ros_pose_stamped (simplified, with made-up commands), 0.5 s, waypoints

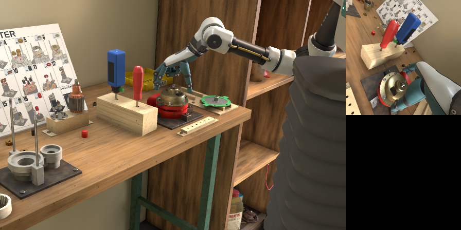R 458 -362 97, 0 0 -100, 100 -7 0, 94, tips 15 -8 124, 24 101 126, 6 101 125, -10 40 66, -21 39 60. Base. Camera 351 975 557, 7 -92 -38, -99 -11 7
pose: {position: {x: 0.4584, y: -0.3620, z: 0.0971}, orientation: {x: 0.732, y: 0.681, z: 0.002, w: 0.000}}
gripper: {position: 0.0941}
thumb: {thumb_x: 0.0154, thumb_y: -0.0080, thumb_z: 0.1243}
index: {index_x: 0.0240, index_y: 0.1011, index_z: 0.1256}
middle: {middle_x: 0.0060, middle_y: 0.1011, middle_z: 0.1253}
ring: {ring_x: -0.0104, ring_y: 0.0400, ring_z: 0.0659}
little: {little_x: -0.0213, little_y: 0.0393, little_z: 0.0597}
base: {forward: 0.0000, left: 0.0000, turn_left: 0.000}

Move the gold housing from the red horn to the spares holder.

pose: {position: {x: 0.4579, y: -0.3619, z: 0.0750}, orientation: {x: 0.733, y: 0.681, z: 0.002, w: 0.000}}
gripper: {position: 0.0943}
thumb: {thumb_x: 0.0154, thumb_y: -0.0082, thumb_z: 0.1247}
index: {index_x: 0.0240, index_y: 0.1010, index_z: 0.1257}
ring: {ring_x: -0.0105, ring_y: 0.0400, ring_z: 0.0659}
little: {little_x: -0.0210, little_y: 0.0393, little_z: 0.0602}
